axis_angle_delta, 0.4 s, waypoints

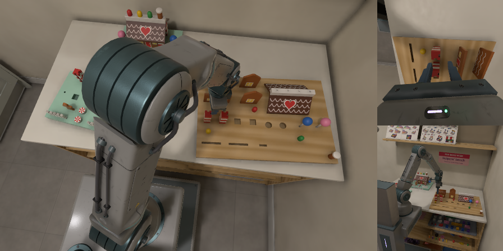R 473 -199 129, 0 0 -100, 98 22 0, 38. Base. Camera 144 -149 797, 34 5 -94, 13 -99 0

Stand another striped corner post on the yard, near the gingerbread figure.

position: -0.9 -5.0 -1.2; rotation: -0.03 0.04 -1.00 7.5
base: 0.0 0.0 0.0
